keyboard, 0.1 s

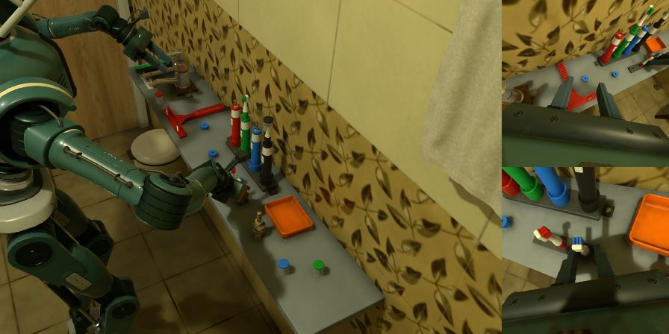R -29 962 958, 33 79 52, 84 1 -55, 29. L -260 778 1328, 76 65 -10, -13 0 -99, 40. Camera 1003, 0 67 74, 100 0 0

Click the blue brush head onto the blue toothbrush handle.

R> d1 f4 w3
